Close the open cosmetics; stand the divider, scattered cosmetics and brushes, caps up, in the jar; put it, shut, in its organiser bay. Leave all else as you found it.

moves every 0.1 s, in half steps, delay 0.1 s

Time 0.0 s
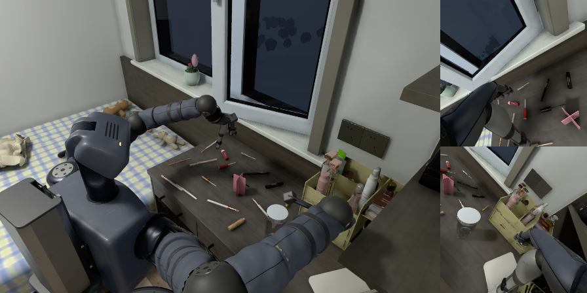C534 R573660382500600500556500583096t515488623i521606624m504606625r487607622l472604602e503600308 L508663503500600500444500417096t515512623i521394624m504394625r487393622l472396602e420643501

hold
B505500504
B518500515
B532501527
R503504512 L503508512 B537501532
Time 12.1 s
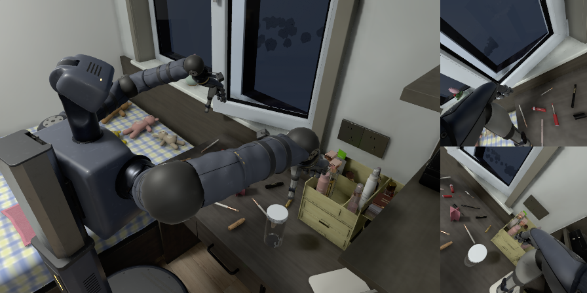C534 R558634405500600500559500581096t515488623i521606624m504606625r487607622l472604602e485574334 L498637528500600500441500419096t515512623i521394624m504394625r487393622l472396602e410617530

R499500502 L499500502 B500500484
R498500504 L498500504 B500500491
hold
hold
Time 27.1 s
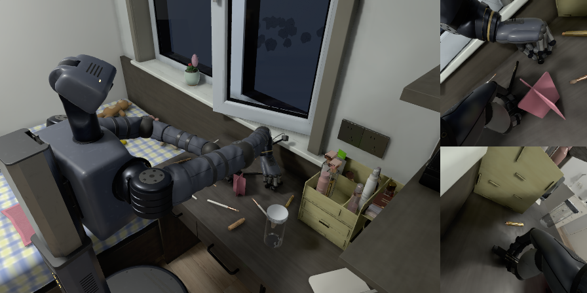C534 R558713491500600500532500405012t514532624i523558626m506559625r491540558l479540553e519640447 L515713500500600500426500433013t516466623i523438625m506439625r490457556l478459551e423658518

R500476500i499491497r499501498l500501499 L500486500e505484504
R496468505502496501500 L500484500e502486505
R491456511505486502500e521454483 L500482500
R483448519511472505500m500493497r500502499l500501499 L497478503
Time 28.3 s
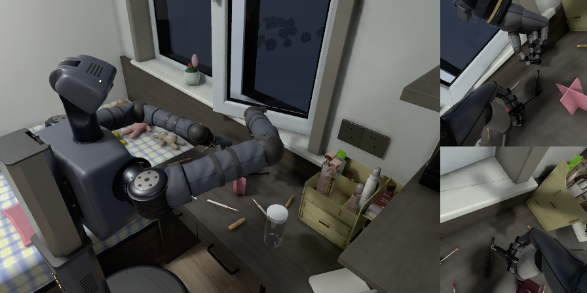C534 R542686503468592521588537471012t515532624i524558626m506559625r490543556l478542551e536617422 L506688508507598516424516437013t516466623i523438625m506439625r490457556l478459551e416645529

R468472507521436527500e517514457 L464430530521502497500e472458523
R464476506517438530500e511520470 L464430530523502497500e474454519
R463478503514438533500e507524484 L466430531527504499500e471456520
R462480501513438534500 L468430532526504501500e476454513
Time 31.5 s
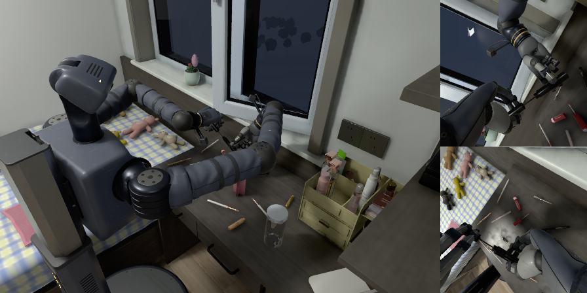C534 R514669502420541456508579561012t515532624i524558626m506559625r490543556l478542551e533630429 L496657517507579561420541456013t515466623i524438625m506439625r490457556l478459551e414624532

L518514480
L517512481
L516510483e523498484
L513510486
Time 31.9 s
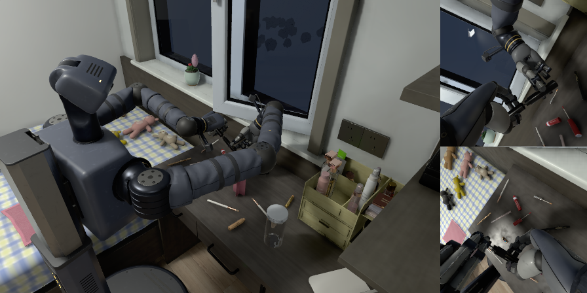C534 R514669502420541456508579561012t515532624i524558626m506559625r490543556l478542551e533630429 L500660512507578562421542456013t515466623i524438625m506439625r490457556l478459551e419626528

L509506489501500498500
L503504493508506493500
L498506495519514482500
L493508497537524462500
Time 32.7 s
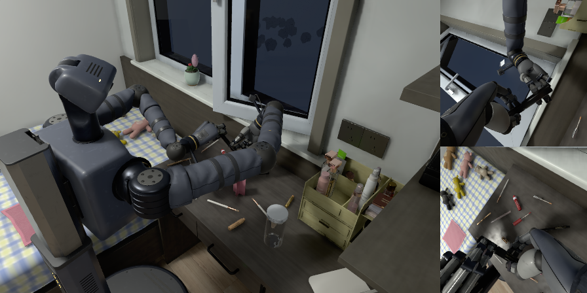C534 R514669501420541457508579560012t514532624i524558626m506559625r490543556l478542551e533630429 L502662510549540578438579498013t515466623i524438625m506439625r490457556l478459551e417628530

L496508498528520473500t502488497e483538508
L498506499512510488500e489526504
hold
L501500498
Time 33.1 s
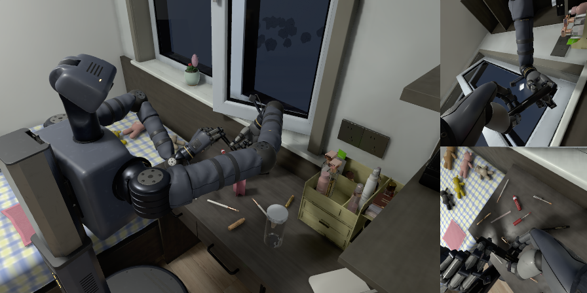C534 R514669501420541456508579560012t514532624i524558626m506559625r490543556l478542551e533630429 L502662510567510573460588525013t515466624i524438625m506439625r490457556l478459551e414635531

hold
Lt502491497i499504499m500506497
Lt501497499i500501500m500502499
Lt500501500i500499500m500499500
Lt500502500i500498500m500498500
Lt500503500i500497500m500497500
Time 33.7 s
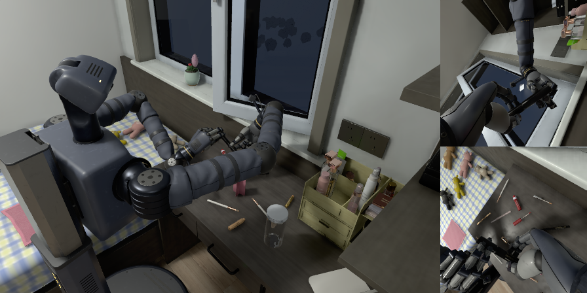C534 R514669501420541456508579560012t514532624i524558626m506559625r490543556l478542551e533630429 L502662510567510573460588526015t515468624i524437625m506438625r490457556l478459551e414635531

Lt500504500i500496500m500496500
Lt500508500i500493500m500493500r500502504l500501502
Lm500494500r500501504l501502505
Lr500502507l500501504
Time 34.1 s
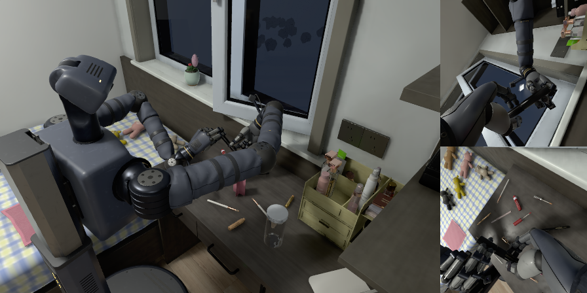C534 R514669502420541457508579561012t514532624i524558626m506559625r490543556l478542551e533630429 L502663510567510573460588525028t514474624i524431625m506432625r490458558l478459552e414635531

Lr500500504
L498500499r500499503l500500502
L489498491r500500502e493516501
Rt503516495i498490496 L478494486r500500502e476528509
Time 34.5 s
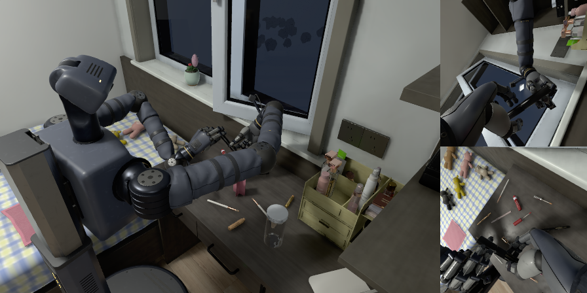C534 R514669502420541456508579561012t514532624i524558626m506559625r490543556l478542551e533630429 L502662509567510573460588526033t514477624i524429625m506429625r490458563l478460556e413636532

L464482508491500500500l500500502e445522525
R498500499501500498500 L451470535480500500500r500501501e420504536
R491500500506504496500 L439462558462498502500r500501501e403478539
R482500501509508495500 L430458567443496505500r500501501l501500501e386464538
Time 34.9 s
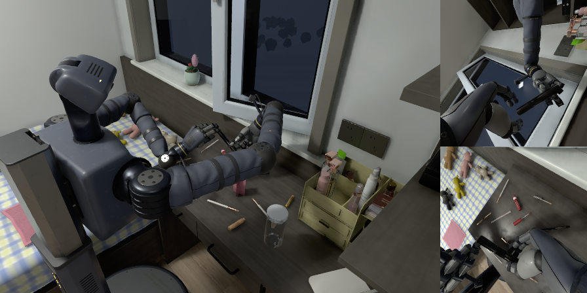C534 R514669502420542457509579561012t515532624i524558626m506559625r490543556l478542551e534630428 L493658513567519572459590515033t514477624i524429625m506429625r490459565l478460559e397637538

R476502500514512493500 L432458563434490505500e391466527
R471502500520518489500 L439464558434482505500e415470514
R468502499525522487500 L449472549438476507500e439472508
R464502497529526485500 L457478542439470508500l500501500e468476503
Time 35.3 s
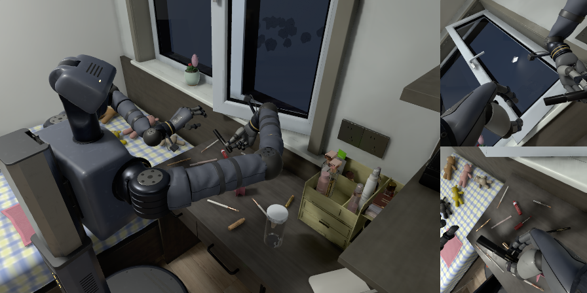C534 R509670502419550469519571568012t515532624i524558625m506559625r490543556l478542551e537630420 L480652525561550562456586473033t514477624i524429625m506429625r490460566l479460559e381631542

R461502498531530481500 L466482535441464508500
R459502499532530482500e511492461 L472488529444462512500e510468498
R461502498530526483500 L477492522444460512500e521468498
R467502496526524486500 L483494519444458512500e527480499
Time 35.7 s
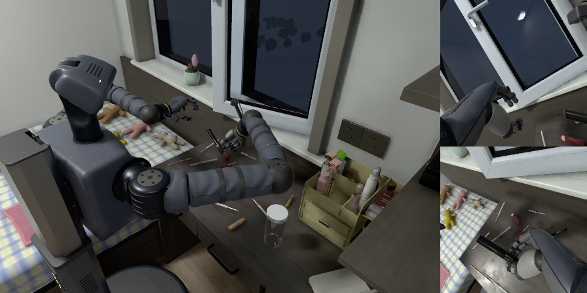C534 R501671503424565499542551575012t515532624i524558625m506559625r490543556l478542551e542629405 L471649533543578546465561429033t514477624i524429625m506429625r490460566l479461559e377626542

R470502498524522487500 L487498514446458513500e532484497
R472504498522522486500 L490502508447458511500e528470495
R474502499519520487500 L490504507446458508500e519454493
R476502500519518487500 L492504503447458506500e510446492
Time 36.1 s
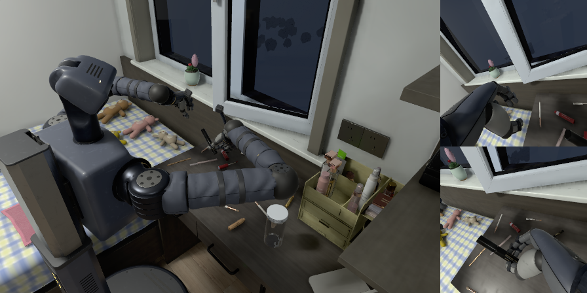C534 R494672504434571524560531574012t515532624i524558625m506559625r490543556l478542551e543626399 L467649535525595520489523403033t514477624i524429625m506429625r490460566l479461559e383620542

R474504499517518486500 L492508499445460506500e504450491
R473504501519520487500 L493508497444460503500e497458492
R473504501520522485500 L494512495444460499500e491476496
R471504500521522483500 L493514490443460494500e488508503
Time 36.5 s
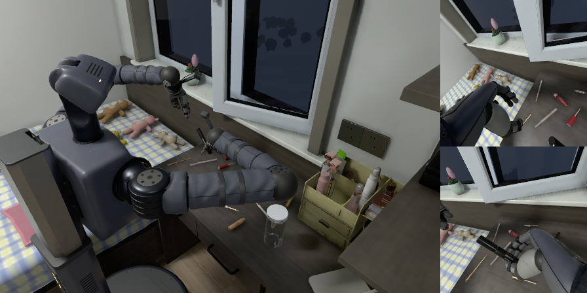C534 R489673504448573545574511566012t515532624i524558625m506559625r490543556l478542551e542631402 L465650534522596481524476406033t514477624i524429625m506429625r490460566l479461559e383609540

R466504502524522482500 L492518483444462492500e483528508
R463506503524524480500 L490522478445464490500
R462506502524526480500 L489520475452468489500
R462504502522524481500 L486520472463476490500
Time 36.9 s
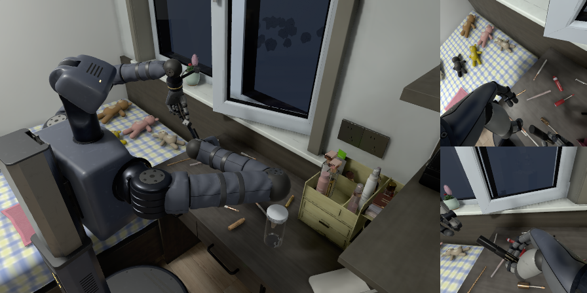C534 R483674505465570563583492555012t515532624i524558625m506559625r490543556l478542551e540639410 L464654529535582455543443430033t514477624i524429625m506429625r490460566l479461559e380614541

R466504502518520484500 L485518469479488493500
R472504503515516487500 L484512473
R478506501511512490500 L490506482500500500500
R482504501508508493500
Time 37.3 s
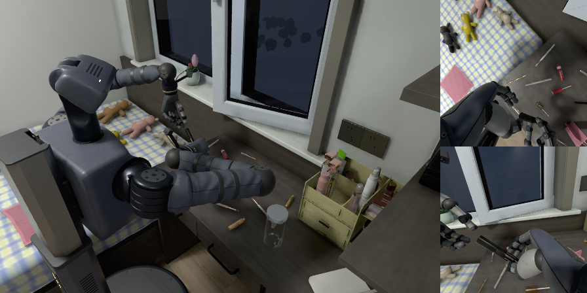C534 R476675506484563576589475539012t515532624i524558625m506559625r490543556l478542551e533648424 L461657523545571446547430447033t514477624i524429625m506429625r490460566l479461559e374620542

R488502501504504495500
R496502500501502498500
R500500500
hold
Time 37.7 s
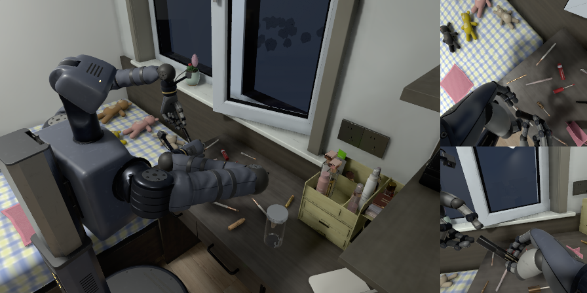C534 R474675506490561579589470534012t515532624i524558625m506559625r490543556l478542551e529651429 L461657522545571446547430446033t514477624i524429625m506429625r490460566l479461559e373620542

hold
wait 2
L504508491
L507516484
L510518483502498501500
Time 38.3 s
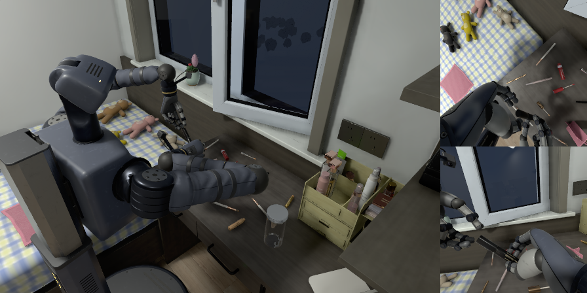C534 R474675507490561579589470534012t515532624i524558625m506559625r490543556l478542551e529651429 L462658521545571446547430446033t514477624i524429625m506429625r490460566l479461559e374620542

L509516484
L504510491
hold
hold
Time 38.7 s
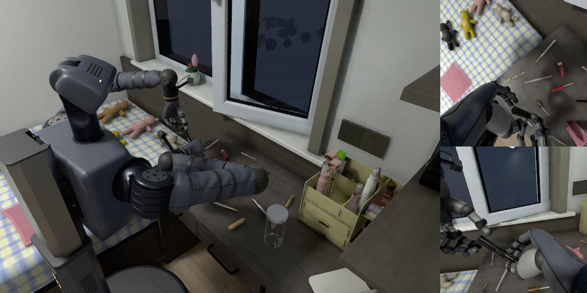C534 R474675506490561579589471534012t515532624i524558625m506559625r490543556l478542551e529651429 L463661518545572447548431446033t514477624i524429625m506429625r490460566l479461559e376621542

Lt501497500i500504500m500504500
hold
Rt501516495i498491497 Li500505500m500504500
Lt500497500i500505500m500504500
Li500505500m500504500
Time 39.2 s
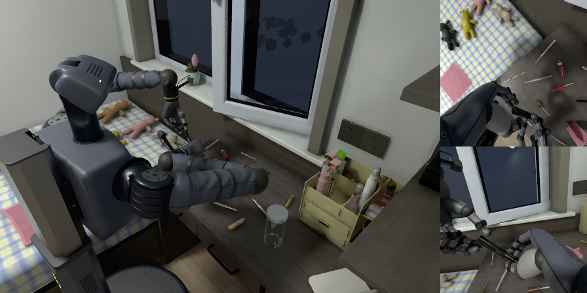C534 R474675507490561579589471534012t514532624i524558626m506559625r490543556l478542551e529651429 L463661519545572447548431446025t515474624i524434625m506434625r490460566l479461559e376621542

Li500505500m500504500
Lt500497500i500505500m500504500
Li500505500m500504500
Lt500497500i500505500m500504500
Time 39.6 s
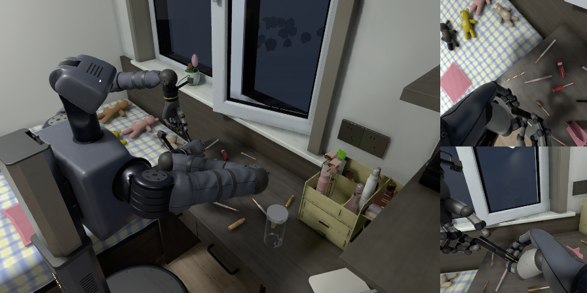C534 R474675507490561579589471534012t514532624i524558626m506559625r490543556l478542551e529651429 L463661519545572447548431446018t515472624i524439625m506438625r490460566l479461559e376621542

Lt500497501i500505500m500504501
Lt500499501i500506500m500505501
Lt500498499i499502499m500501499
L501500498t501493497i499502498m500502497r500500498l500499498
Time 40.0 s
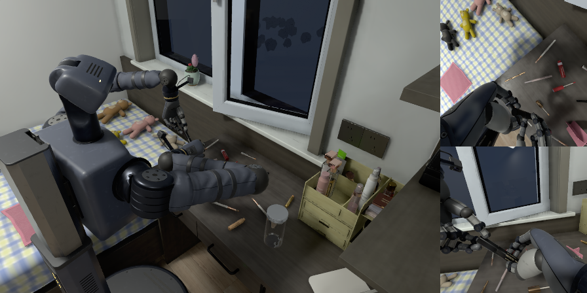C534 R474675506490561579589471534012t514532624i524558626m506559625r490543556l478542551e529651429 L463661519545572447548431446012t515471625i524445626m506443626r490460566l479461559e376621542

Lt501491498m500501498r500500497l501500497
Lt500491498i499504499m500504499r500500497l501499497
Lt500493499r500500497l501499498
Li499505499r500500497l500500498
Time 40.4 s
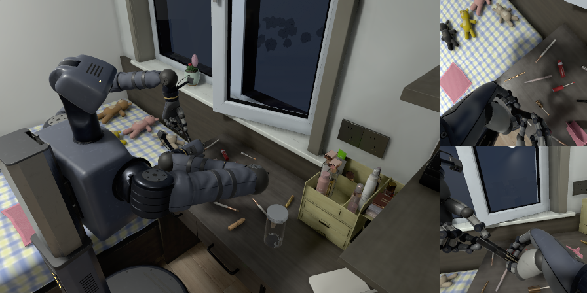C534 R474675506490561579589471534012t514532624i524558626m506559625r490543556l478542551e529651429 L463661518545572447548431446011t515468624i524444625m507441625r490460563l479461557e376621542

Rt503516495 Lr500500497l500500498
hold
R502500501499498502500 L500500500504506495500r500499498l500499498
R502500501496494505500 L500500500509514491500
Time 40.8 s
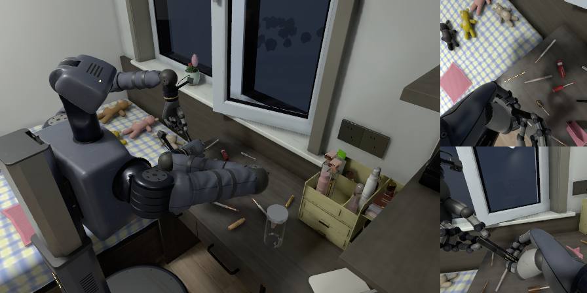C534 R474675506490561579589471534012t514532624i524558626m506559625r490543556l478542551e529651429 L463661518545572447548431446011t515469624i524445626m507442625r490460560l479460554e376621542

R504498502491486511500e521478472 L501500498516526479500
R505498502484476517500 L501500498529544465500t501492498m499504498r500499499l500499499
R505498502482470520500 L498500499537558457500
R505498504481468522500 L498500499538560456500e430518495
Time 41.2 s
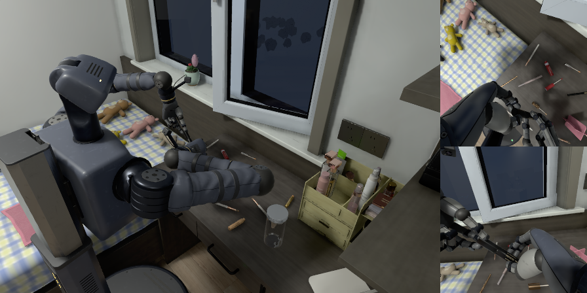C534 R474676507477565572587480546012t514532624i524558626m506559625r490543556l478542551e534647423 L464661519546572447523433429011t515469624i524445626m507442625r490459558l478459553e370623542

R506500505478468523500 L498500499538560456500r499499499
R506502505478470523500e523456455 L498500499538560456500
R506502505480470524500e517456464 L498500499538560456500
R506502507481468522500 L498500499539560454500
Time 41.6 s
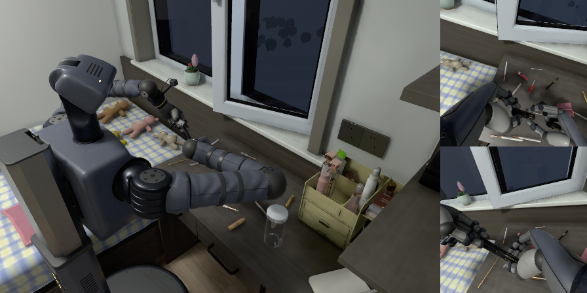C534 R474676507447568551573506568012t514532624i524558626m506559625r490543556l478542551e540637410 L463661518545572447460463416010t515469624i524445626m506443625r490458557l478458552e351630540

R504502506481470522500 L500500500538560456500
R504502506479472521500 L500502500535558457500
R506502507482472520500 L499502502532554459500
R504502506485476518500e499488508 L499502502529546465500
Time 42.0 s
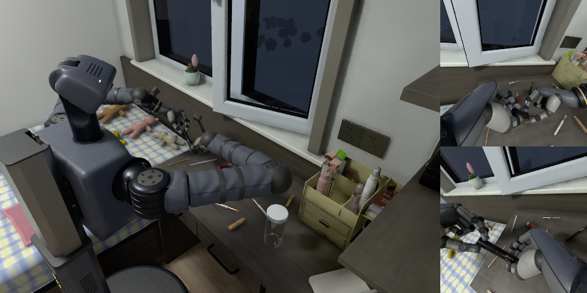C534 R474676507429564530556525579012t514532624i524558625m506559625r490543556l478542551e541630408 L463661518545572447424500435010t515469624i524445626m506443625r490458557l478458552e343634537

R502502505486480516500 L501502503527540469500
R501502503486480516500 L502502501527540470500e499550493
R501502503486478516500 L500500500527544469500e513578491
R500504504484476517500 L500502500528546467500e521590488
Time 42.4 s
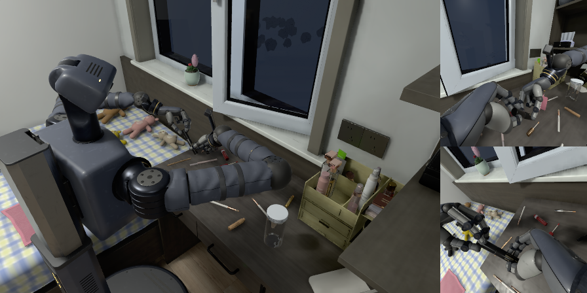C534 R474676508418556511538540584012t514532624i524558626m506559625r490543556l478542551e540629410 L463662518545572447411531466010t515469624i524445626m506443625r490458557l478458552e340641535

R499504506483474519500 L500500500533550462500e538596484
R499504506482472520500 L500502500537556457500
R500504504481470522500 L500502500538560456500
R498506504480468524500 L503500499538562456500t499492498i499503499m500503499
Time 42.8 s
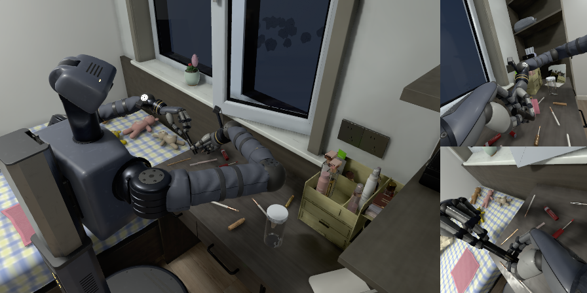C534 R474677508411544487515554583012t514532624i524558626m506559625r490543556l478542551e538637417 L463662518545572447419558511010t515469624i524445626m506443625r490458557l478458552e348660532

R498506505480468524500 L503500499539562454500
R498506505481468522500 L502500501540562455500
R496504505481470522500 L500502500540560456500
R496504505481470522500 L501500498540560456500e580484512
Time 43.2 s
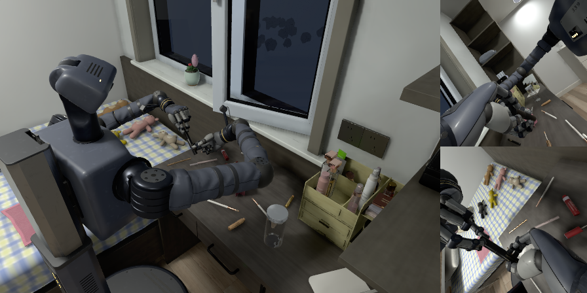C534 R474677509412521458481567572012t514532624i524558626m506559625r490543556l478542551e529645433 L463662519546571447466569564010t515469624i523445626m506442625r490458557l478458552e370668532

R496506505480468524500 L503500499540562455500e575468514
R496506505480468524500 L502500501542562455500
R495506502484474517500 L502502501534550465500
R496502500489484510500 L501500498523534478500
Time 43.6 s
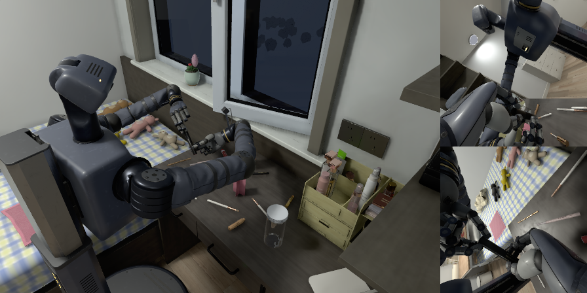C534 R473677509422498437454570554012t514531624i524558626m506559625r490543556l478542551e514649448 L464662519546571446522550584010t517468624i524444626m506443625r490458557l478458552e385662534

R498500499493490506500 L501500498514518489500
L501500498506506496500t495493498i499505498
hold
Rt504517495i499492497
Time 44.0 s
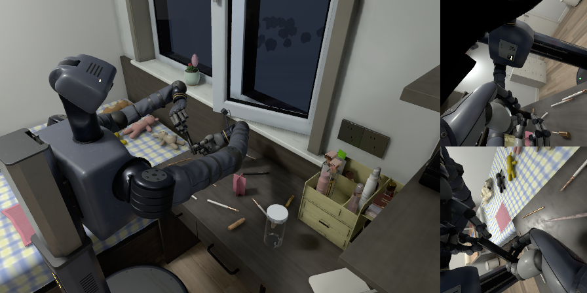C534 R473677509426493433448571549012t514531624i523557625m506558625r490543556l478542551e510650452 L464662518545571447535541584009t518468624i523445626m506443625r490458557l478458552e388661534

Lt496494498i500503499
Lt498497499i500501500m500502499
Lt501500500i500499500m500501500
Lt500502500i500498500m500499500
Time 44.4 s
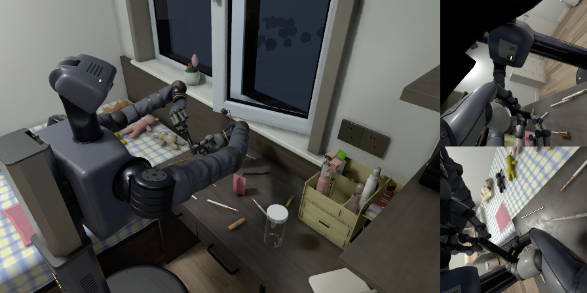C534 R473677509426493433449571549012t514531625i524557625m506558625r490543556l478542551e510650452 L464662518545572447535541585009t517468624i524445625m506442625r490458557l478458552e388661534

Lt500503500i500497500m500497500
Lt499504500i500496500m500496500
Lt499508500i500488500m500490500r500500502l500500502
Lt498507500i500487500m500489500r500501504
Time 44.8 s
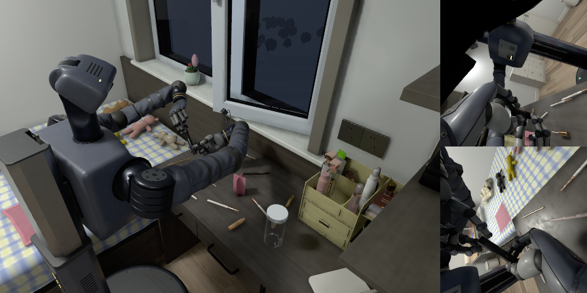C534 R473677509427493433449571548012t515531625i524558625m506558625r490543556l478542551e510650452 L464662518545572447535541585018t517472624i524441625m506438626r490458557l478458552e388661534

Lt498504500l501502504
Ll500501503
Lr500500502
L497498501499496502500r500500502l500500502
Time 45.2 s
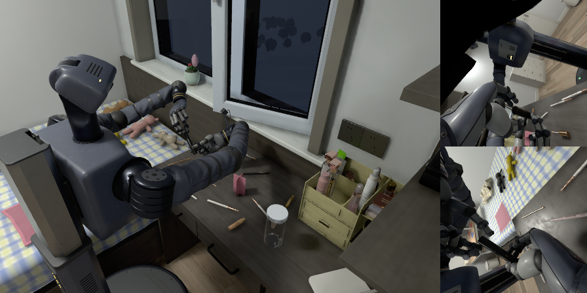C534 R473677509427493433449571548012t515531625i524558625m506558625r490543556l478542551e510650452 L464662518545572447535541585034t515478624i524429625m506429626r490459561l478460556e388661534

L497496503495492506500r500500502
L496492505491484511500r500500502e480498504
L494490508488478517500r500500502l501500501e471496506
R493498490502500495500 L488486517489472519500
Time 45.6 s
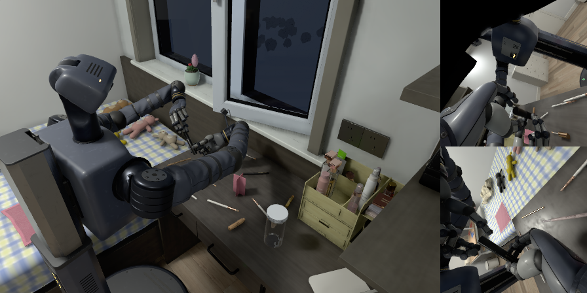C534 R473677509427493433449571548012t515531625i524558625m506558625r490543556l478542551e510650452 L463661519545572447527545585034t515478624i524429625m506428626r490459564l478460558e385661535

R482498476504498486500 L480480528492466518500
R472498470507498470500 L478484534499460517500r500501501l500501501
R461502469511500452500 L482496536506454520500
R459508475514502440500e544432472 L484508535508450521500
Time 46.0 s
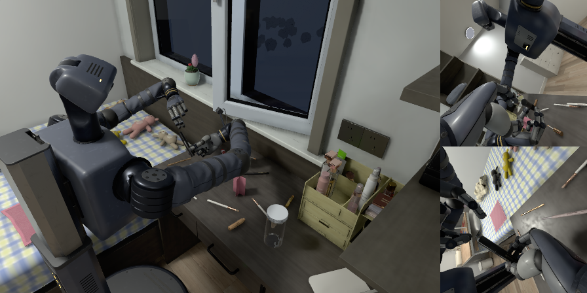C534 R470678505427504432457575550012t515531625i524558625m506558625r490543556l478542551e518647446 L460658525547576456498551586034t515478624i524429625m506428626r490459565l479460559e375659536

R464514483516506435500 L488516532506448520500
R472520489520512437500 L490520531503448521500
R477526492522516437500 L492522532501448522500e441484495
R487530494525520441500 L494526532499448522500e447480496
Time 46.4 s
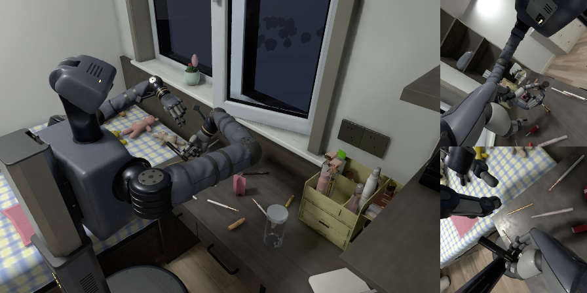C534 R462682501435545438497579561012t515531625i524558625m506558625r490543556l478542551e525632441 L457662533547586478457544579034t515478624i524429625m506428626r490460566l478461559e360658536

R493532497528524443500 L496530533497450521500
R498536499528526443500 L496532533495450522500
R501540503529528445500 L495534535493448521500
R506544505530528448500 L496536538492450518500
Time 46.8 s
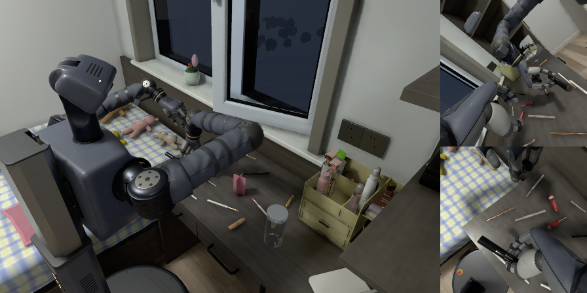C534 R461691501455580460540558571012t515531625i524558625m506558625r490543556l478542551e523617442 L456668541537593492424535554034t515478624i524429625m506428626r490460566l478461559e351654535

R513548506532528449500 L497536536491454516500
R515550507531526451500e454518547 L497534531490462513500
R515550507528522458500t501517495m500495498e468558541 L497530527491472509500
R512544508520518470500e480570528 L500520520496484505500
